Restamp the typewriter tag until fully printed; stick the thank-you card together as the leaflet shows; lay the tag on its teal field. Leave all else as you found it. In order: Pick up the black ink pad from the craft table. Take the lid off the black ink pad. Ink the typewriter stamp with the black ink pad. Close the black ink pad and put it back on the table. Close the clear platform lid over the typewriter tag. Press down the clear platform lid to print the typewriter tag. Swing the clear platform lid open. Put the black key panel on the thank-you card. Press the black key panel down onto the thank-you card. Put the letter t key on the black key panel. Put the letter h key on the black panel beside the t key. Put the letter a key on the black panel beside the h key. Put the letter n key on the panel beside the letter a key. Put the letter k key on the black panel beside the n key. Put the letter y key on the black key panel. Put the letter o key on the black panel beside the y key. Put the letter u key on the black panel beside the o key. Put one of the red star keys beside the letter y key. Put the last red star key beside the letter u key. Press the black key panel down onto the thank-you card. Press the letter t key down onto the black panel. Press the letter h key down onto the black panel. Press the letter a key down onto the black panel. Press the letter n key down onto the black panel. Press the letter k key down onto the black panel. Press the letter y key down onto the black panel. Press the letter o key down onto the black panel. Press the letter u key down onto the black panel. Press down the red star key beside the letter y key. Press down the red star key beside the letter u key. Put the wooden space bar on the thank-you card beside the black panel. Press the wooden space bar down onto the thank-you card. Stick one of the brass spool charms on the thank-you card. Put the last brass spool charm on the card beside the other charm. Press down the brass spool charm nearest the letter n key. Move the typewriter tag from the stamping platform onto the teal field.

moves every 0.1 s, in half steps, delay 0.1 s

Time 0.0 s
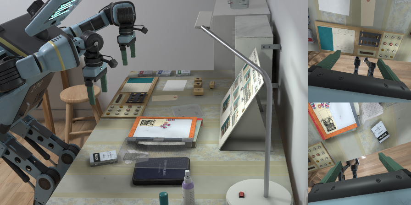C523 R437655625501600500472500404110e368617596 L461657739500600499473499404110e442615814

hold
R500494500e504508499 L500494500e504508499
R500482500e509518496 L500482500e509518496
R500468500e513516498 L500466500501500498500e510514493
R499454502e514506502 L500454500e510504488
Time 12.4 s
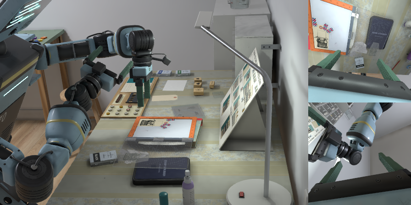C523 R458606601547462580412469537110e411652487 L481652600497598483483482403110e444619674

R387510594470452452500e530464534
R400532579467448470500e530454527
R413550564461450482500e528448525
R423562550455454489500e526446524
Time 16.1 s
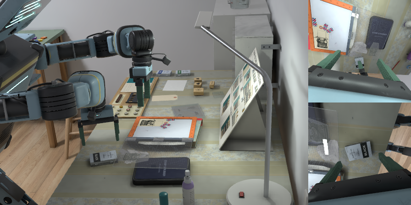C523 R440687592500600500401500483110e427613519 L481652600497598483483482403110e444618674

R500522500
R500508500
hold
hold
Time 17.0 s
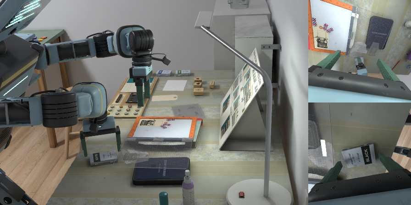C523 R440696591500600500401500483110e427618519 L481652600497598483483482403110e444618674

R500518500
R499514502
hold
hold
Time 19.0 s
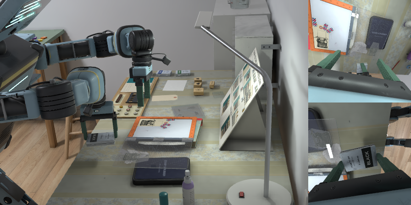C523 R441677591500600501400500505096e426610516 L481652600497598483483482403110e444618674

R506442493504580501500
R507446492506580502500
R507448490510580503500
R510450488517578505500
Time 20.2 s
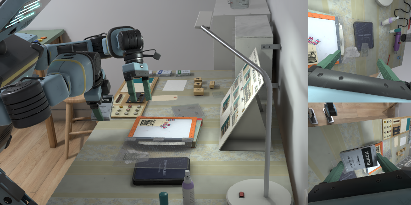C523 R447645584509585551519448583096e416599486 L479649597514587453458462418110e438624686

R516466482553550534500 L485478481454530464500e454532557
R518468480551546538500 L484478483456530466500
R518468480552542542500 L484476485454532466500
R519470476556538545500 L482476484454532466500
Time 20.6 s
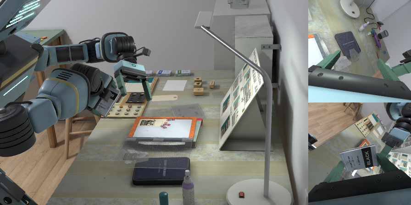C523 R451638580513562577560433544096e409609471 L476644593520561424430455445110e428631698

R520470473559534547500 L480476484454532464500
R519470472559526547500 L478476483454530464500
R519470470561518547500 L475474484454530466500
R520470468563512548500 L475472484454532466500
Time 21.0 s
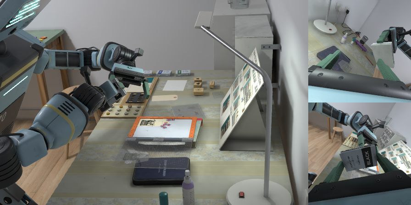C523 R455631574516529594588452500096e401623461 L471638590512527404409464478110e421642703

R520472466565508548500 L476472481454532464500
R518472468560504545500 L474472476454530464500
R516476473550498537500 L468470466454530464500
R509484482536496525500 L470472452463524470500
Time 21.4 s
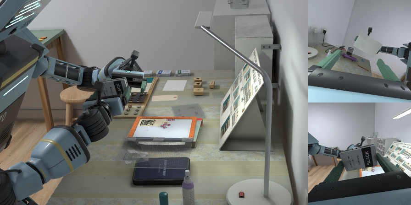C523 R459625566518491598598490481096e394645461 L466632586493492401401488508110e418661694

R505494491518498511500 L479478438479514486500
R501498498 L485484444e522504461
L494494471500500500500
hold
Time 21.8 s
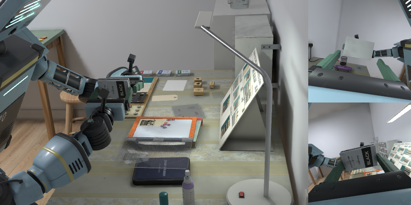C523 R460624564518481597598500482096e393652463 L462628574482480404402500518110e422670679

hold
L500500500
hold
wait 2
L500496485
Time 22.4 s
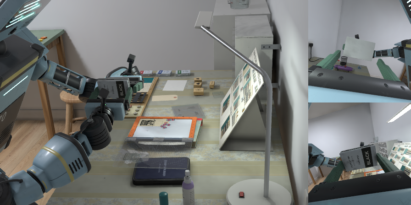C523 R460624565518481597598500482096e393652463 L462628574483481403402500517110e422669679

L502492473498498499500
L500492471
L498494479
L498496485
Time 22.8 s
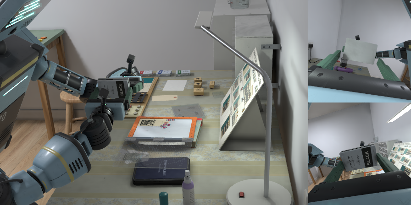C523 R460624565518481597598500482096e393652463 L462627570484480403401500517110e424669675

L498498491
hold
hold
hold
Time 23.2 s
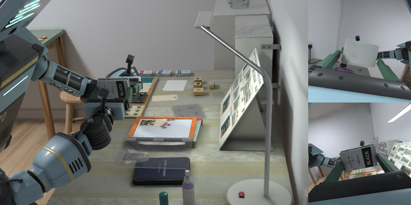C523 R460624565518481597598500482096e393652463 L462626567484480403401500517110e425669674

L500500500499500502470
hold
L500500500500500500500
hold
hold
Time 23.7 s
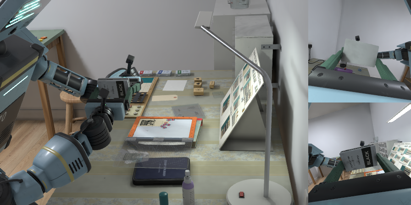C523 R460624565518481597598500482096e393652463 L462626567484480403401500517098e424669674

R500500500496500501500 L499500502504500499500
R499504498491500502500 L501504502509500498500
R499508496487500502500 L501506504511500497500
R500512494480498505500 L502512507518500497500
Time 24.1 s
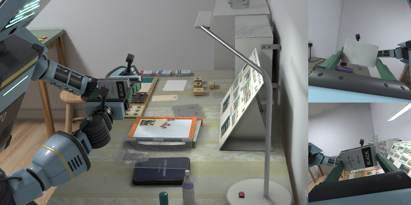C523 R460625564518485597598500482096e393650462 L462627568483484403401500517098e425668675

R500518492476498505500 L504516507522500496500
R500524492471500506500 L505522510524500495500e517460528
R501530490469500506500 L505528510526500495500
R501534488467498507500 L507530510531500494500
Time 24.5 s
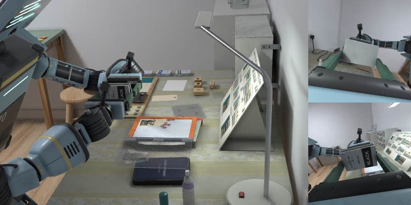C523 R461629563518506598598500482096e394639458 L462631570483501401401500517098e428661680

R501538488465498506500 L508534509531500494500
R503542488465500506500 L509538511531500492500
R503544488463498506500 L510542509533500495500
R504546487462498508500 L510542509533500495500
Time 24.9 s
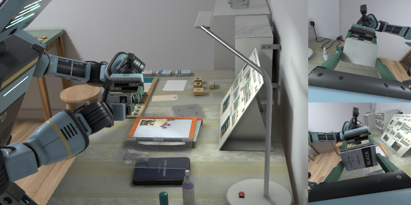C523 R461638560518532593598500482096e395627456 L464638571484524404401500517098e431653684

R503548488464498508500 L510544509531500494500
R505548489465498506500 L512544510531500492500e515466498
R505550489463498506500 L512546508531500492500
R505552489462498508500 L512548508531500492500
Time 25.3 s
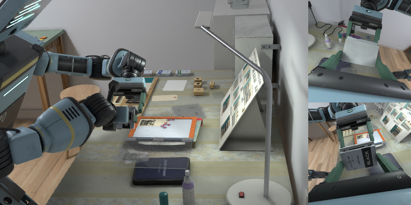C523 R463648558515557581598499482096e399617459 L466648573485547413401500517098e434646684

R503556488464498508500 L512550508533500495500
R505556489464498508500 L513550506531500494500
R506558487464498508500 L513550506531500492500
R505558489464498508500 L513552506531500492500
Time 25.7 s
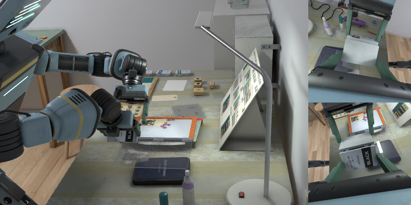C523 R464660556512577562598500482096e405610465 L468660573487567427401500517098e438642680

R505560489464498508500 L513554504531500492500
R505562489464498508500 L513554504529500494500e514486473
R505562491464498508500 L513554504529500494500e515486471
R505558491467498507500 L513550504527500493500
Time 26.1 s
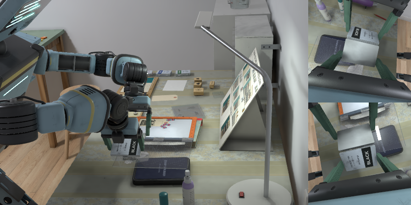C523 R466673554508591540598499481096e412606475 L470672573490583445401499517098e441639673

R505554491469498506500e530494555 L513546504525500493500
R504544493473498507500 L512538503520500495500
R502534494479498506500 L509526505516500496500
R497524495488498505500 L507516506509500496500
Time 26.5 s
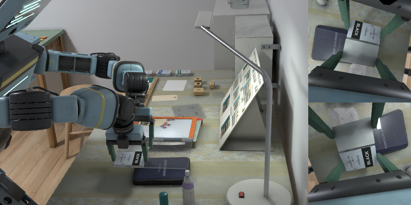C523 R468683554505598520598499481096e418604486 L472682573492591460401499517098e444638666

hold
L503500505
R495506494
L503498505502500499500
hold
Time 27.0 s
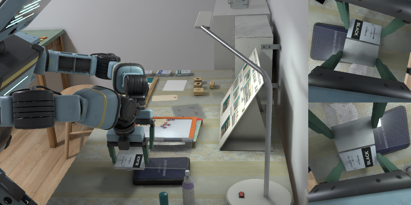C523 R468684554504598518598499481096e419605489 L472683573493592462401500517098e444638665

hold
hold
R496512499500498500500 L501508502
R499518502 L500516500501498498500
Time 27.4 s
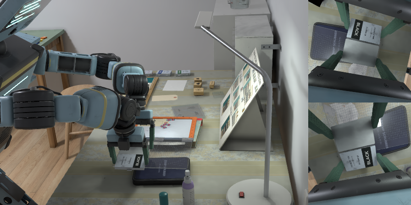C523 R468684554504598518598499481096e419605489 L472683573493593463401500517098e444638664

R499520502500498500500 L500518500
R499516502 L500516500
R498514501 L500514500
R498512501 L500510500
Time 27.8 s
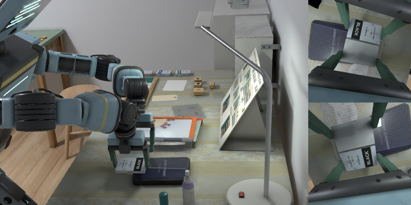C523 R469688554505598518598498482096e420607489 L472687573494593463401500517098e444640665

R498510501 L500508500
R498508501 L500508500
R498508501 L500508500
R497506503 L500506500
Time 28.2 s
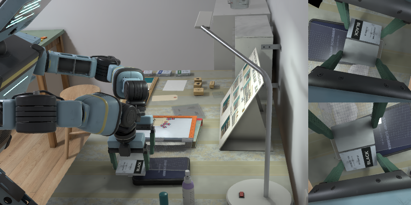C523 R469690553505598518598498482096e420608489 L472689573494593463401500517098e444641664

R497504503499500502500 L500506500498500501500
hold
R499500502498500499500 L500500500
R499494502 L500494500499498498500
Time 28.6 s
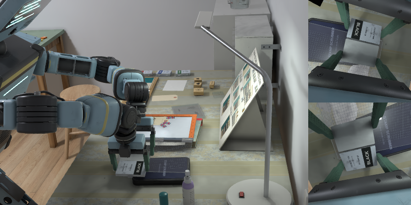C523 R469691554504598517598499481096e420608490 L472690573493592462401500517098e443642665

R502488501 L502488499
R506484500500500500500 L507484498
R516484496 L516484494499500498500
R522488496499500498500 L524488495
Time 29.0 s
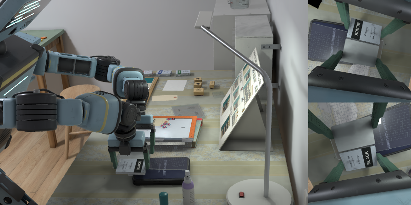C523 R469689554505599516598498482096e420607490 L472688573494592462401501517098e443641665

R526496495 L529496494499500498500
R526504497 L526502495
R515508498 L516508496
R504508499 L505508497
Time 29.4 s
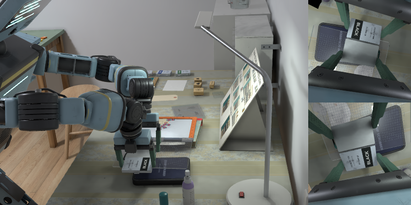C523 R475687553506599516598497481096e421608492 L478687572495592461401502517098e444640662

R499508502 L500508500
R498510501 L500508500
R499510502 L500510500
R499510502 L500508500
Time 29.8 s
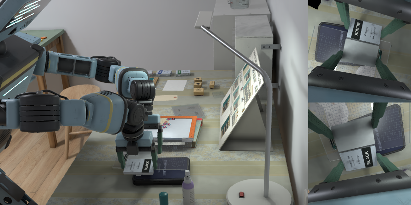C523 R475689552506599516598497482096e421609492 L479688572495592462401502517098e444641662

R499508502 L500508500
R499506502
R500502500
R500496500 L501496498
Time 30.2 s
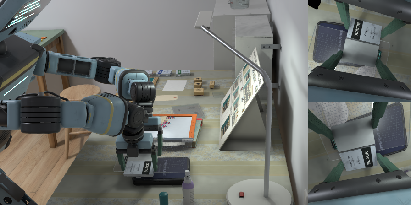C523 R475691552506599516598497482096e421610493 L478690572495592462401502517098e444642662

R500492500 L501492498
R500490500 L501490498e501492504
R500488500 L501486498e503488503
R498484501502500501500 L500482500
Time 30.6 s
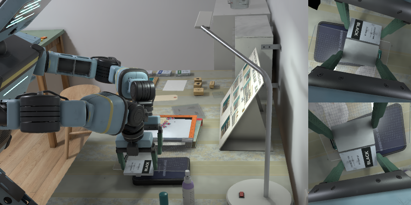C523 R475689552506599516598497482096e421609493 L479689572495592462401502517098e444641662

R491474502503500503500 L494472500501500502500
R484462504503500503500 L485460502
R480452505 L480450503502498501500
R477450506 L476448503
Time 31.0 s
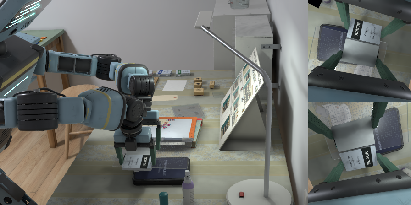C523 R474684553505598517598498481096e420606491 L477683572494593463401501517098e445638662

R478454504 L478454504
R482462503 L482462503
R491474504 L491474502
R498488501e498488501 L498486501
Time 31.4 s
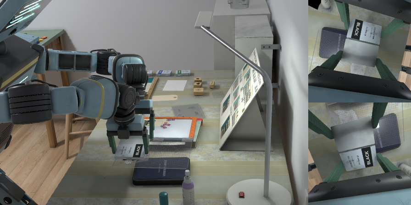C523 R469674554505598517598498482096e418600488 L472673573494593463401501517098e445634664

R500496500
hold
hold
hold
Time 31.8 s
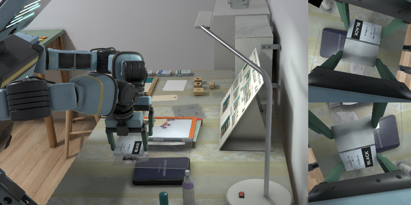C523 R469672554505598518598498482096e417598488 L472671573494593463401500517098e446633664

hold
R498492499502500501500 L498492499496500501500
R496482501506500500500 L496484501489500501500
R493470502515502498500 L494472500482500503500
R493464502524502497500 L492464500478500504500
R493458504530500496500 L490460499474498505500e487504536
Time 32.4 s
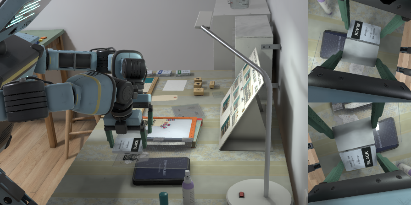C523 R468668554506597523598499482096e416598485 L471668574493590456401500517098e445634667

R490456505533500495500 L490458499472498504500
R490456507535502494500 L490456499470500504500
R491456508535502494500 L488456497469500506500
R491456508535502496500 L489456495469498506500
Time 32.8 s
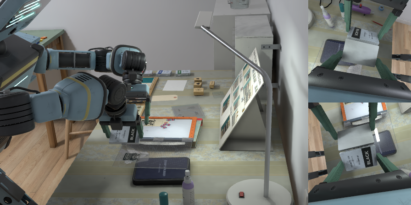C523 R466659555510588546598499482096e409600473 L469658574490578438401500517098e441636675

R491456508537502494500 L489456495469498506500
R493456510537502494500 L489458495467498505500
R493458510535502494500 L490460493469498506500
R494460513535502494500 L490462493469500506500
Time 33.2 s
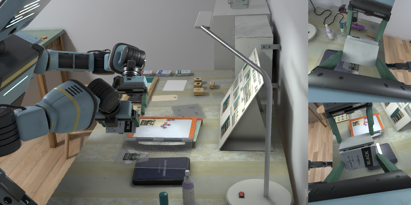C523 R464649556513572568598499482096e403607463 L467649573487560421401500516098e438640681

R494460513535502494500 L490462491469500508500
R494462513535502494500 L488464490469498508500
R494464513537502494500 L489466488469498508500e485526508
R496464513537502494500 L489466488469498508500
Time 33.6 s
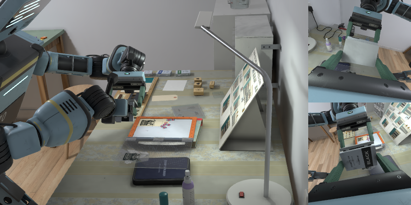C523 R462640558516550585598500482096e398616458 L465640572485540410401500517098e434646683

R496466513535502494500 L491468489469498506500
R496468513535502494500 L491470489467500505500
R498470514535502494500 L491472487467500505500
R498472514535502494500 L491474487469498506500
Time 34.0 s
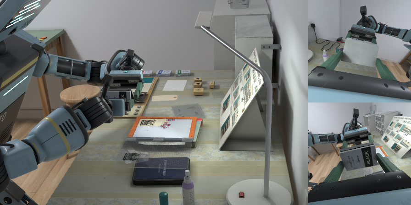C523 R461632561518524595598500482096e395627456 L463633571483516403401499517098e431653683

R498476514535502496500 L491476487471498506500
R499480512531502494500 L493480488474500505500
R501484511526504495500 L495484490476500503500
R502490509522502496500 L496488491480498505500
